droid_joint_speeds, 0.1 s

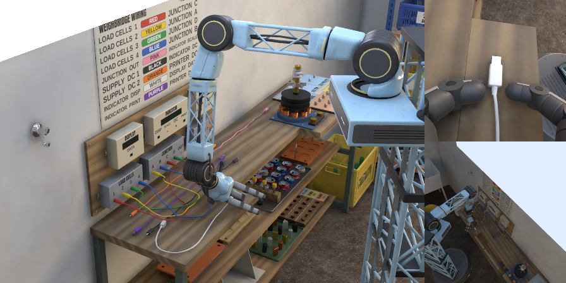R joints 19 83 16 99 105 -57 88, 483 -195 809, -42 -54 -73, -86 50 12, 22, tips 0 -23 157, 30 125 157, 0 22 160, -30 124 157. Torso joints 800. Base. Camera 536 1766 2041, 1 -89 -45, -100 -1 1

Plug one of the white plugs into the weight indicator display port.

[0.00, 0.00, 0.00, 0.00, 0.00, 0.00, 0.00, 0.86, 0.000, 0.019, 0.001, 0.000, 0.000, 0.000, 0.000, -0.014, -0.001, 0.000, 0.000, 0.000, 0.000, 0.000, 0.000, 0.00]
